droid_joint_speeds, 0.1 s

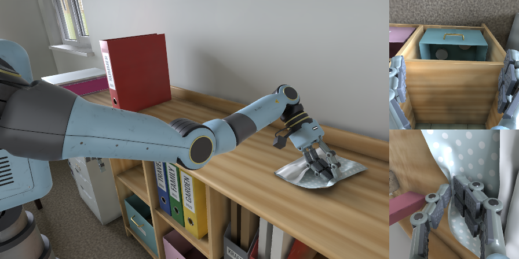R joints 63 7 42 -44 -97 -4, 647 -476 806, -9 -73 -68, 10 67 -73, 8. L joints -3 21 121 22 -110 11, 331 316 637, 0 0 -100, 0 100 0, 104. Torso joints 307. Camera 52 -659 1200, 58 69 -42, 74 -66 -6

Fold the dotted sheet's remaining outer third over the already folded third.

[0.02, 0.04, 0.03, 0.01, -0.02, -0.06, 0.77, 0.00, 0.00, -0.01, 0.00, 0.00, 0.00, 0.00, 0.001]
